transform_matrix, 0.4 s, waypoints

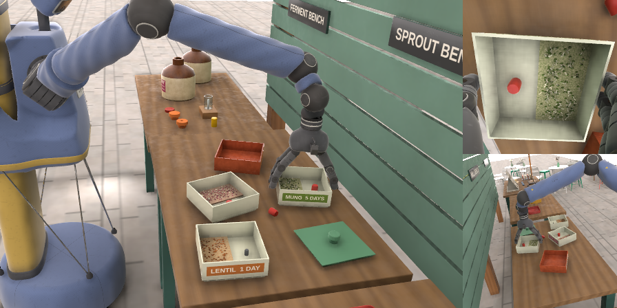R 812 -705 50, -1 1 -100, -97 26 1, 152, tips 0 -93 176, 15 91 178, -15 91 177. Base. Camera 290 -1808 706, 23 87 -43, 97 -24 4
matrix: -0.260 -0.966 -0.007 0.812 -0.966 0.260 0.008 -0.705 -0.006 0.009 -1.000 0.050; gripper: 0.152; thumb: 0.000 -0.093 0.176; index: 0.015 0.091 0.178; middle: -0.015 0.091 0.177
base: 0.000 0.000 0.000

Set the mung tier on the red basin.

gripper: 0.149; thumb: 0.000 -0.086 0.177; index: 0.015 0.088 0.178; middle: -0.015 0.083 0.178
base: 0.000 0.001 0.000
